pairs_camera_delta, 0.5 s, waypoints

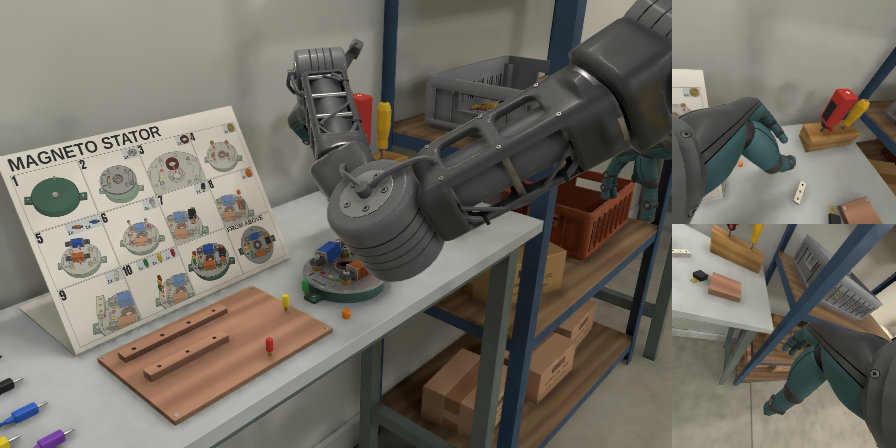R 502 -37 1114, -1 91 41, -27 -40 88, 86, tips 15 -4 125, 24 97 125, 6 98 125, -10 40 66. L -2 -153 1155, 47 52 71, 75 19 -64, 13, tips 15 -26 125, 15 -65 126, 6 -43 74, -10 -40 66. Base. Camera 529, 1 -91 -41

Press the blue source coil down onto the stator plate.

R: position x=+0 y=+0 z=+0 grip=-1 thumb thumb_x=+0 thumb_y=+0 thumb_z=+0 index index_x=+1 index_y=+0 index_z=+0 middle middle_x=+0 middle_y=+0 middle_z=+0 ring ring_x=+0 ring_y=+0 ring_z=+0 | L: position x=+0 y=+43 z=-78 rotation rx=-22.2 ry=-5.9 rz=+11.9 grip=-2 thumb thumb_x=+0 thumb_y=-2 thumb_z=+0 index index_x=+0 index_y=+0 index_z=+0 middle middle_x=+0 middle_y=-1 middle_z=+0 ring ring_x=+0 ring_y=+1 ring_z=+0 | base forward=+0 left=+0 turn_left=+0.0
